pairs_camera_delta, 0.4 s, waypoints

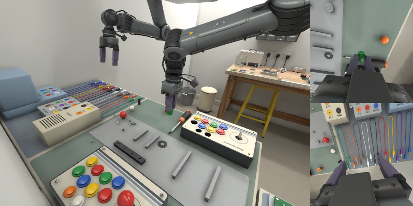R -251 -225 765, -14 93 35, -80 -31 51, 94. L 70 17 636, -4 88 48, 60 -36 71, 23. Base. Camera 400, 4 -88 -48

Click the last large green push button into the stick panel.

R: position x=+0 y=+0 z=+0 rotation rx=+0.1 ry=+0.0 rz=+0.0 | L: position x=+87 y=+14 z=-57 rotation rx=+0.1 ry=+0.1 rz=-0.1 grip=-23 | base forward=+0 left=+0 turn_left=+0.0
